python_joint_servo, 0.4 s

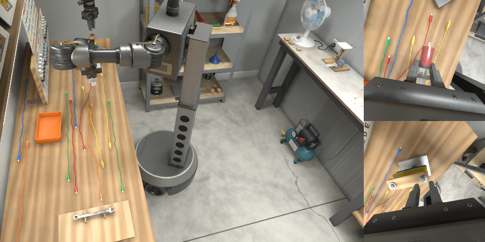R joints 109 17 -116 76 -74 22 158, 613 -202 1102, 0 0 -100, -18 -98 0, 24. L joints 95 33 -114 123 -52 -18 -61, 464 146 990, 20 -28 -94, -81 -58 0, 27. Torso joints 838. Base. Camera -222 1304 2050, 7 -68 -73, -97 -22 12
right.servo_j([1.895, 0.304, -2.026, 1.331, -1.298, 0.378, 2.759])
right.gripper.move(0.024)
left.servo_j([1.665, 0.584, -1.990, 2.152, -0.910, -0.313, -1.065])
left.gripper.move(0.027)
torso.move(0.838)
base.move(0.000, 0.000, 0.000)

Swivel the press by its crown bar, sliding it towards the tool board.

left.servo_j([1.512, 0.612, -2.020, 2.084, -0.811, -0.383, -1.306])
left.gripper.move(0.018)
